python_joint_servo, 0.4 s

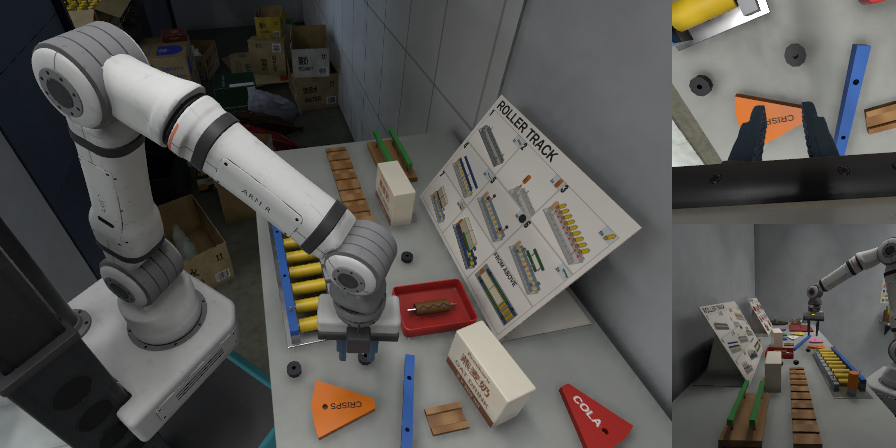R joints 81 9 112 1 59 67, 133 -428 96, 1 0 -100, 53 -85 0, 32. Torso joints 360. Base. Camera -152 -588 683, 60 41 -69, 56 -83 -1
arm.servo_j([1.408, 0.154, 1.963, 0.015, 1.027, 1.171])
arm.gripper.move(0.032)
torso.move(0.360)
base.move(0.000, 0.000, 0.000)

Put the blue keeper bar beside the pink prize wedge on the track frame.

arm.servo_j([1.520, 0.346, 1.724, 0.008, 1.064, 1.145])
base.move(0.000, 0.000, 0.001)
